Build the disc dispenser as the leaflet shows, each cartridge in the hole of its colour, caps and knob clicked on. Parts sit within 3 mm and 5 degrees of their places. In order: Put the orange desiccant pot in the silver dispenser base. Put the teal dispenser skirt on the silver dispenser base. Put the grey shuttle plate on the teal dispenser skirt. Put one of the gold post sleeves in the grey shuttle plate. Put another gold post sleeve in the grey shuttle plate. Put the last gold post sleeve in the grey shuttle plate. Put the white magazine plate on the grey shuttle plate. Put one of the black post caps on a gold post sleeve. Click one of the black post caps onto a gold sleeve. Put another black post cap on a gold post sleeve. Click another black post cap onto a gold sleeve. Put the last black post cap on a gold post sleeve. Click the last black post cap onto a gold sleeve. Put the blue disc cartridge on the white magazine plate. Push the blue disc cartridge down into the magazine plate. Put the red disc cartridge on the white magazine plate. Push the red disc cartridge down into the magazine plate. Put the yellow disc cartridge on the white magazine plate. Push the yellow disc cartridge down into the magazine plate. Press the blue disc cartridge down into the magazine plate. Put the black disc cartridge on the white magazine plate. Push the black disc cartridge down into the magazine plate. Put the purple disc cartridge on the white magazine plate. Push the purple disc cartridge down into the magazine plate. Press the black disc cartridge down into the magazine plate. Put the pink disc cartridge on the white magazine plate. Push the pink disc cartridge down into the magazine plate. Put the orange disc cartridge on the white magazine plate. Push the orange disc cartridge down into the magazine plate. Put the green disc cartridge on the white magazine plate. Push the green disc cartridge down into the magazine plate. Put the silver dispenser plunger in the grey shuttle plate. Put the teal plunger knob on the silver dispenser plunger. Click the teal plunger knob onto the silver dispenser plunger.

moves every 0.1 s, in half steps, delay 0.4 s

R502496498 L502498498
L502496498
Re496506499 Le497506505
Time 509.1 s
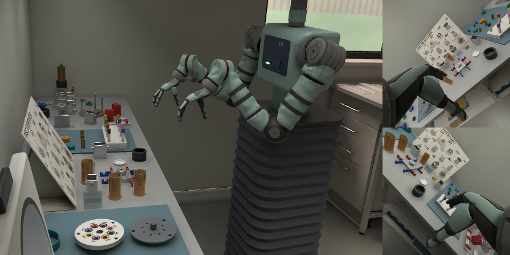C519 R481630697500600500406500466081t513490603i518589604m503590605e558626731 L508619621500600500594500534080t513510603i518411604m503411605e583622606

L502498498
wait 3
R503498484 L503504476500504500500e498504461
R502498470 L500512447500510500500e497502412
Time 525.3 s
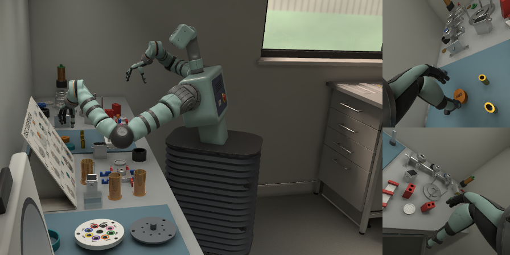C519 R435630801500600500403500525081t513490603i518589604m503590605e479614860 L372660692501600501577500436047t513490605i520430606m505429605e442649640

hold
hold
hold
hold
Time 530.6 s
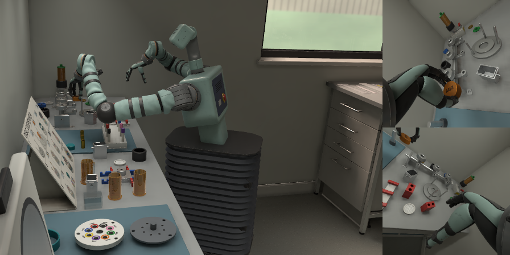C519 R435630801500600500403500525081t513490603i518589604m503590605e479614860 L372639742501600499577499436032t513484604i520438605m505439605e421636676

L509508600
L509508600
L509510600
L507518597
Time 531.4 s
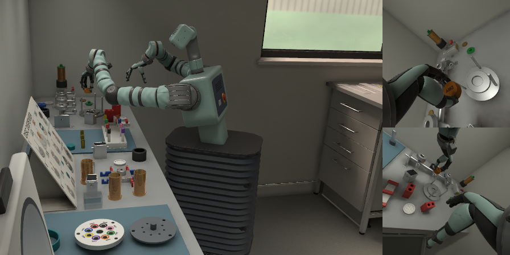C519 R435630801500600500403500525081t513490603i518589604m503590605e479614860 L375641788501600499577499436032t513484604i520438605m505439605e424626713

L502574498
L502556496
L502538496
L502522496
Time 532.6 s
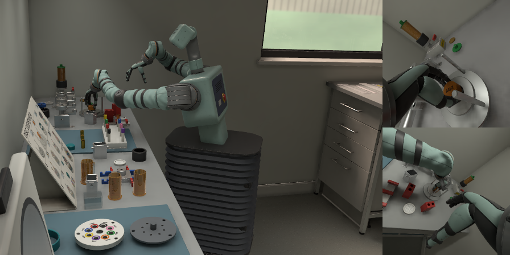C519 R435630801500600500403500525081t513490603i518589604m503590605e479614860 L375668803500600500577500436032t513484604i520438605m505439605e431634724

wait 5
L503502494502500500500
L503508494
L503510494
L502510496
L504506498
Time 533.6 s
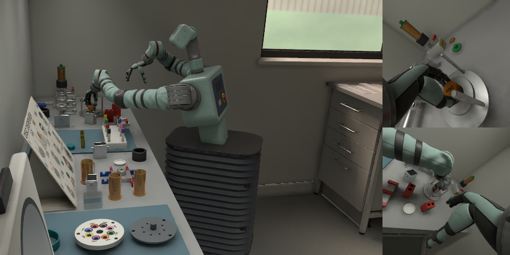C519 R435630801500600500403500525081t513490603i518589604m503590605e479614860 L376669803500600500577500436032t513484604i520438605m505439605e431634724

hold
hold
L502496496
hold
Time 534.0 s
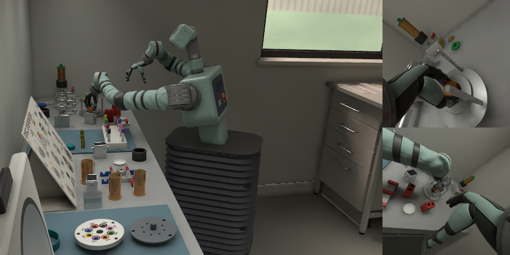C519 R435630801500600500403500525081t513490603i518589604m503590605e479614860 L375672802500600500577500436032t513484604i520438605m505439605e431636723

hold
L503496494
L503496492
hold
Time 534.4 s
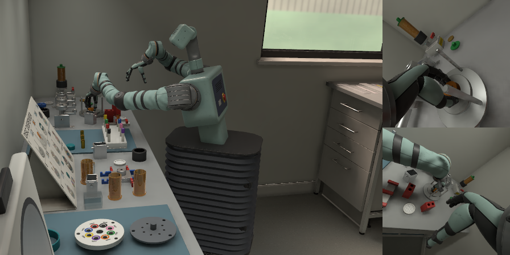C519 R435630801500600500403500525081t513490603i518589604m503590605e479614860 L376672802500600500577500436032t513484604i520438605m505439605e431636723

hold
Lt500491498i500505499m500505498
Lt500497500i500502500m500502500
Lt500501500i500499500m500499500
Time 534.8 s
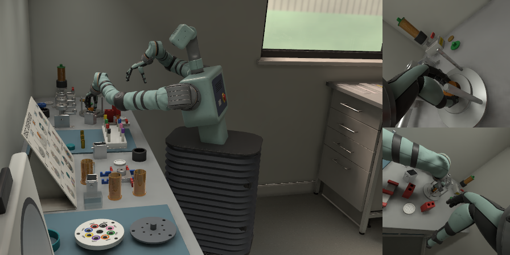C519 R435630801500600500403500525081t513490603i518589604m503590605e479614860 L376672802500600501577500436032t513484604i520438605m505439605e431637723

Lt500501500i500499500m500499500
Lt500502500i500498500m500498500
L504492496t500502500i499498500m500498500
L504474496t500505500i499495500m500494500
L502454496i500495500
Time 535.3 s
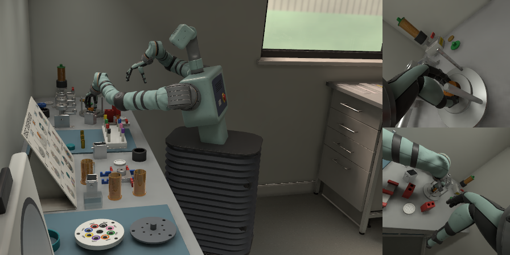C519 R435630801500600500403500525081t513490603i518589604m503590605e479614860 L375672802500600500577500436034t513485604i520437606m505438606e431637723

L502444496
L504440498
L504440498
L503438494
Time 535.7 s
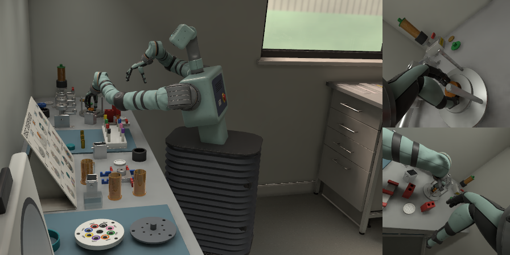C519 R435630801500600500403500525081t513490603i518589604m503590605e479614860 L376670802500600500577500436040t513487604i520434606m505435606e431636723

L504434486502498500500
L507434473502496500500
L513444441500492500500e477500453
L516460411498488500500
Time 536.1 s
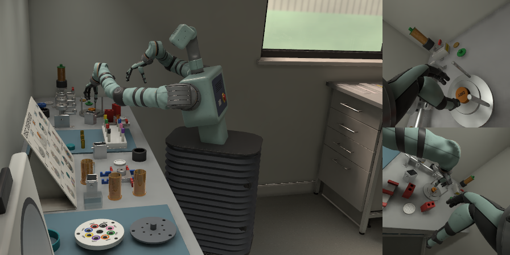C519 R435630801500600500403500525081t513490603i518589604m503590605e479614860 L376658802500600500577500436047t513490604i520431606m505431606e430630724

L518478395498486500500
L518492389500486500500
L518500389500486498500
L518502389498486498500
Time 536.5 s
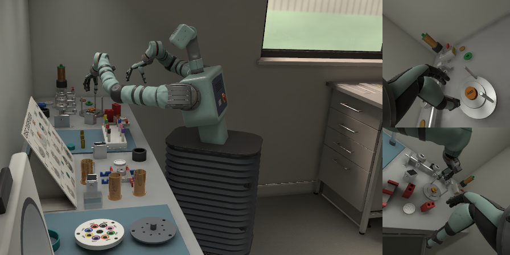C519 R435630801500600500403500525081t513490603i518589604m503590605e479614860 L377645795500600501579501439047t513490604i520431606m505431606e426627718

L518500391498486498500
L518500397498486498500
L515502417498488498500
L513502441498492498500
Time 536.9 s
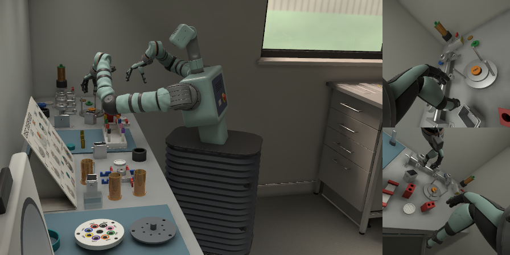C519 R435630801500600500403500525081t513490603i518589604m503590605e479614860 L380642772499600502585502448047t513490604i520431606m505431606e422636698

L508500469
L503498490498498498500
hold
hold
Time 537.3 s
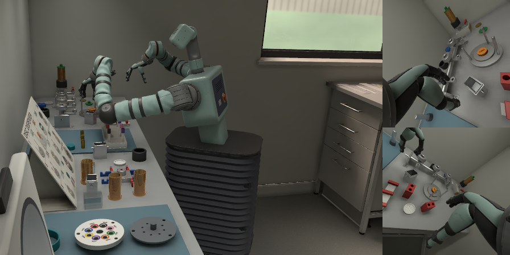C519 R435629801500600500403500525081t513490603i518589604m503590605e479614860 L384643751499600501590502456047t513490604i520431606m505431606e422640680

hold
hold
hold
hold
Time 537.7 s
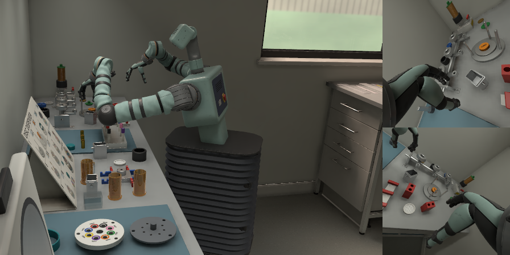C519 R435630801500600500403500525081t513490603i518589604m503590605e479614860 L384643747500600500591500458047t513490604i520431606m505431606e422639676

hold
B499504504
B496514515
B492528531
B488541544
B486549553
B485552556
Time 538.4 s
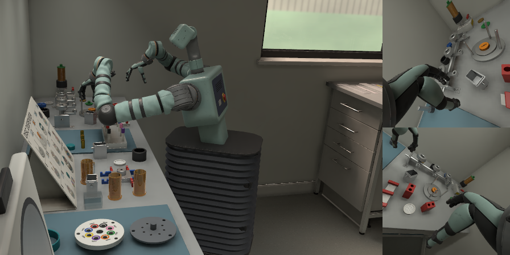C519 R435630800500600500403500525081t513490603i518589604m503590605e479614859 L384643746500600500591500459047t513490604i520431606m505431606e423639675

B485550553
B487542545
L503494510 B491530533
B496516518
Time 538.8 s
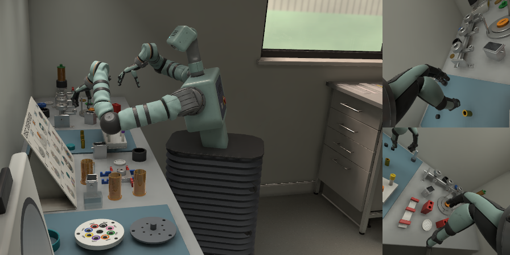C519 R428630769500600500401500513081t513490603i518589604m503590605e464613833 L385643709500600500596500470047t513490604i520431606m505431606e432639644

B499509510
B500516517
B500531531
B500544545
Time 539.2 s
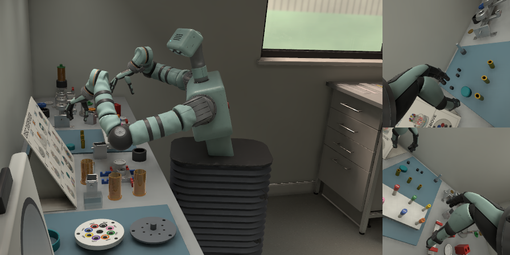C519 R426629733500600501400500499081t513490603i518589604m503590605e453614804 L392643668500600501599500484047t513490604i520431606m505431606e447639612

B499552553
B498555555
B499551551
B499541543
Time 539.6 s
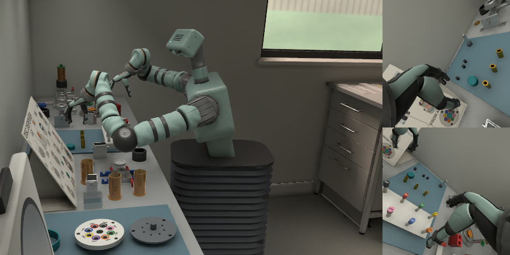C519 R424630723500600498400500493081t513490603i518589604m503590605e447614790 L393643655500600499599500490047t513490604i520431606m505431606e453639598

B499528530
B500514515
hold
hold
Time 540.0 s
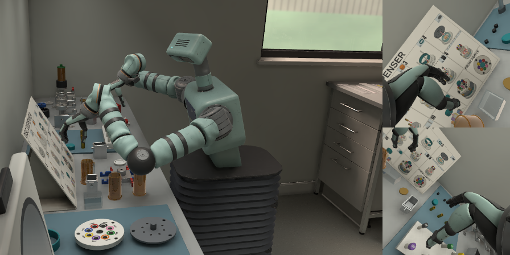C519 R424629675500600501403500476081t513490603i518589604m503590605e435614750 L405643603500600501600500506047t513490604i520431606m505431606e472639561

hold
hold
hold
hold
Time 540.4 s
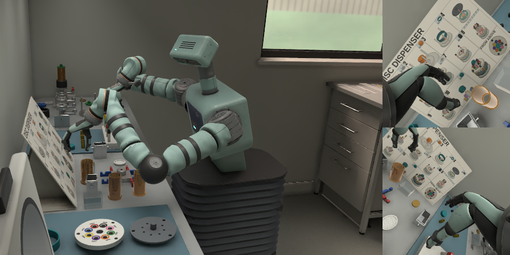C519 R426629662500600500404500471081t513490603i518589604m503590605e433614736 L411643589500600501599500512047t513490604i520431606m505431606e480639550

hold
hold
Lt500501500i500499500
Lt500508500i500490498m500495499
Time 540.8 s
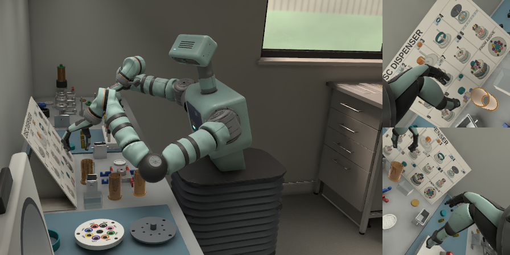C519 R426629662500600500404500471081t513490603i518589604m503590605e432614736 L411643590500600500599500512047t513490604i520431606m505431606e480639550

Lt500523497i499475494m500481497
Lt498532491i498466487m499472493
Lt499531486i498470486m498467488
Lt499520487m498478490
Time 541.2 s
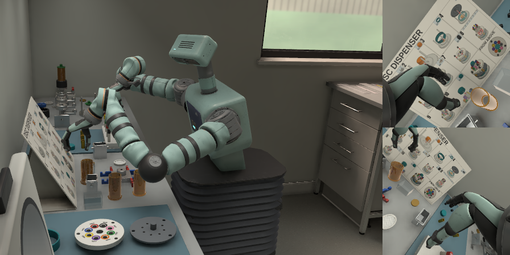C519 R426630662500600500404500471081t513490603i518589604m503590605e432614736 L411643590500600500599500512047t513490604i520430606m505431606e480639550

Lt501511491m499486492
hold
hold
R487498495500494500500e498518496 L513500480t500495504i500505504m500505504
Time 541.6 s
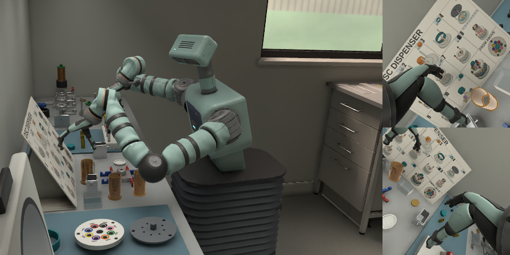C519 R426630662500600500404500471081t513490603i518589604m503590605e432614736 L411643590500600500599500512080t512520598i519397595m505403599e480639550

R469500488500488500500e496532492 L527504455t500495504i500506504
R452502480500480500500 L539508434500498500500i500506504m500505504
R440502476499476502500 L546510419t500498502i500505504m500505503
R434502477499476502500 L549512411500498500500m500503502e564520454
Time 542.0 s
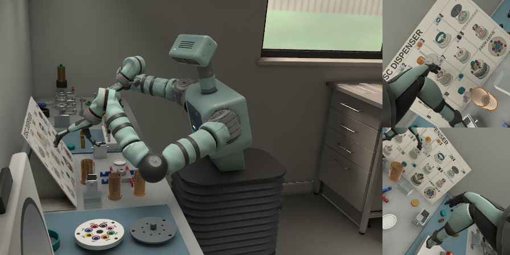C519 R426630662500600500404500471081t513490603i518589604m503590605e432614736 L411643590500600500599500512080t513531589i518390590m504390592e480639550

R438504479500476503500e496574446 L549510411t500498502e566522460
R452504483500480503500e500558452 L546510409498498499500t500497502e564518466
R467502490500486503500e501538463 L541512408498496499500t500499500i500502501m500501501e562516472
R484500495 L535514406t500496502i500504502m500503501e556518480
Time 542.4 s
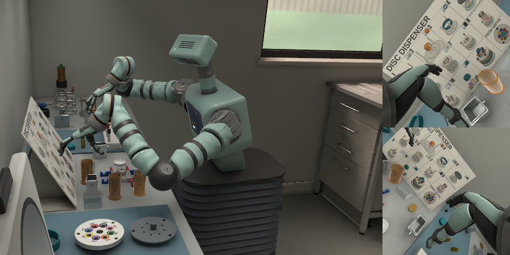C519 R415630658501600500409501458081t513490603i518589604m503590605e431624732 L418645576499600500599501513080t513526593i518397595m504396596e490642540

L527512404498496499500t500500499i500501500m499500500e545516487
R502496501500500500500 L515512403t500497502i500502501m500501500e531514493
L503514401498496499500t500494503i500504501m500502500e516512499
L488514402t501501500i500498499m500499500e496508505
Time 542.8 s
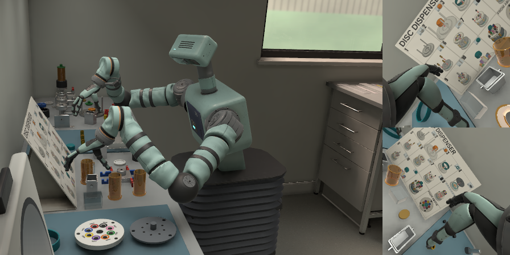C519 R404632655500600500417500445081t513490603i518589604m503590605e431636723 L428648555499600500599501515080t513524595i518399597m504398598e506646532

L475514405500498500500
L461514414500496500500
L448512417497496500500
L439512422
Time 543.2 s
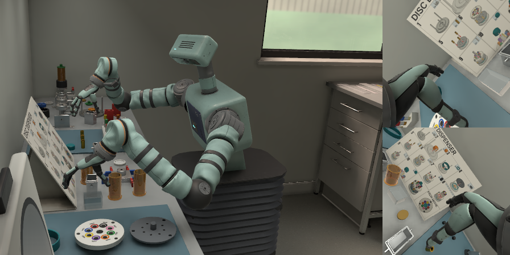C519 R403632654500600500417500444081t513490603i518589604m503590605e431636723 L431652533500600500599500517080t512520597i518402598m503400598e515649530

L436514430497498500500
L441526436
L449538448496498502500
L471540472
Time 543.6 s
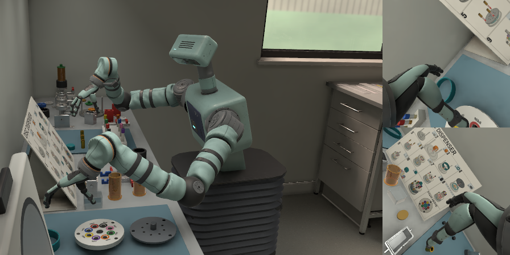C519 R403632654500600500417500444081t513490603i518589604m503590605e431636723 L423656512500600501598499519080t513522597i518399597m503398598e507647532

L491536493
L499522502
hold
hold
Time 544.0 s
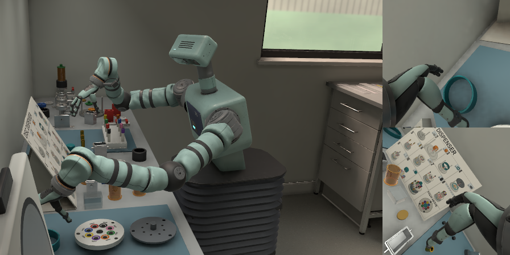C519 R403632654500600500417500444081t513490603i518589604m503590605e431636723 L410663497501600501598499520080t513522596i518399597m503398598e493637537

hold
hold
hold
L503494505
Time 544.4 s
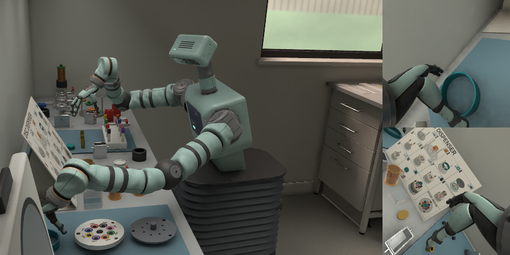C519 R403632654500600500417500444081t513490603i518589604m503590605e431636723 L409669495500600500598500520080t513523596i518399597m503398598e492638538

R504496501
L503494505
hold
hold
L502506507
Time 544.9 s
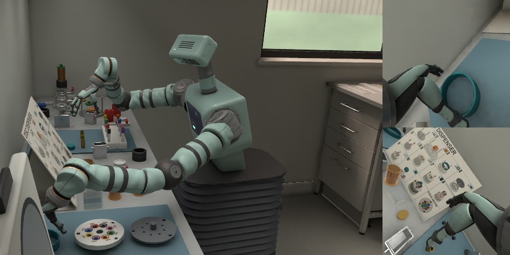C519 R403632654500600500417500444081t513490603i518589604m503590605e431636723 L408669496500600500598500520080t513523596i518399597m503398598e492638538

L501518508
L502522507500498500500
L505520504
L503508502
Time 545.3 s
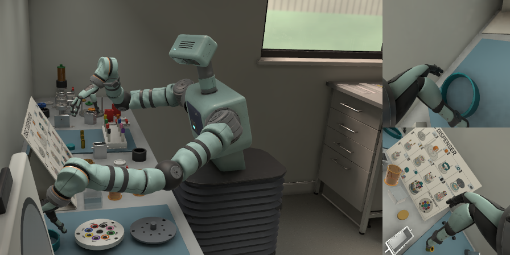C519 R403632654500600500417500444081t513490603i518589604m503590605e431636723 L408669496500600500598500520080t513523596i518399597m503398598e492639538

hold
hold
L503496502t500498501i500502501m500503502
Lt500491505i500508505m500509505
